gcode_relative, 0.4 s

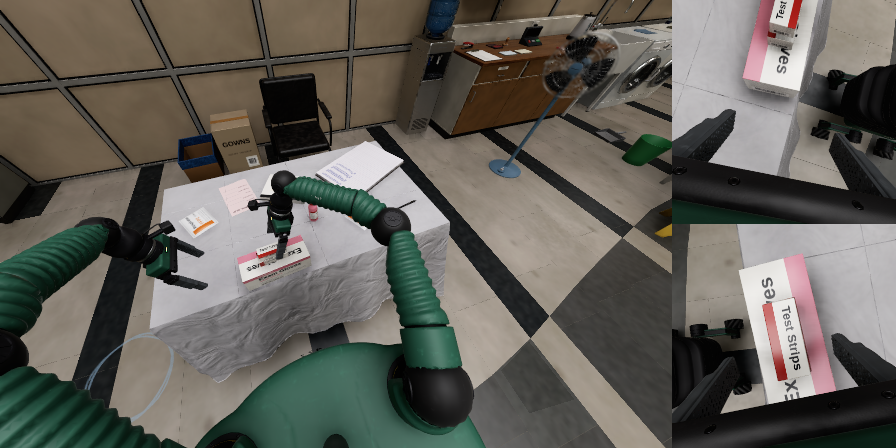R 594 29 178, -2 31 -95, 100 8 0, 108. L 548 262 215, 3 -36 -93, -100 -8 0, 110. Base. Camera 106 -23 848, 58 -21 -79, -34 -94 0

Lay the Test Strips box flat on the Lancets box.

T1 G91 G1 X-23.4 Y-65.3 Z44.7 A0.2 B0.2 C-0.1 S110.0
